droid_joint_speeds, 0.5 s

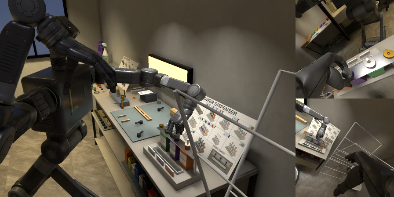R joints 110 67 -41 102 -75 116 -162, 322 -345 548, 0 0 -100, 89 45 0, 96, tips 15 -12 123, 21 106 124, 4 106 125, -13 107 122, -28 104 102. L joints 86 19 -88 52 122 -93 -101, 518 92 172, 1 -1 -100, 70 71 0, 32, tips 16 -22 124, 24 -68 125, 6 -69 125, -11 -43 56, -22 -42 51. Torso joints 300. Base. Camera 596 -846 736, -21 90 -37, 98 22 -2

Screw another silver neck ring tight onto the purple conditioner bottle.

[0.00, 0.00, 0.00, 0.00, 0.00, 0.00, 0.00, 0.00, 0.000, 0.000, 0.000, 0.000, 0.000, 0.000, 0.000, 0.000, 0.000, 0.000, 0.000, 0.000, 0.000, 0.000, 0.000, 0.00, -0.01, 0.00, -0.01, 0.00, -0.01, -0.01, 0.56, -0.001, 0.011, 0.000, 0.000, -0.013, 0.000, 0.000, -0.011, 0.000, 0.002, 0.007, 0.011, 0.000, 0.004, 0.007, 0.000, 0.000, 0.000, 0.000]
